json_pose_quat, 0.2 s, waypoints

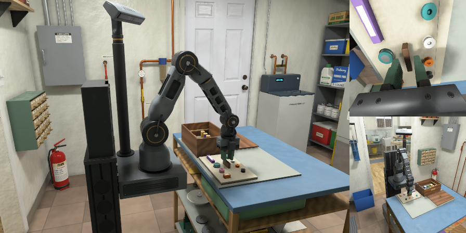R 411 -13 68, 0 0 -100, 100 0 0, 26. Base. Camera -107 -965 561, 25 93 -26, 96 -26 -1
{"arm": {"position": [0.411, -0.013, 0.068], "rotation": [0.001, -0.706, -0.708, 0.000], "gripper": 0.026}, "base": [0.000, 0.000, 0.000]}

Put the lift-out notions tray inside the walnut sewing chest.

{"arm": {"position": [0.411, -0.013, 0.058], "rotation": [0.000, -0.706, -0.708, -0.001]}}
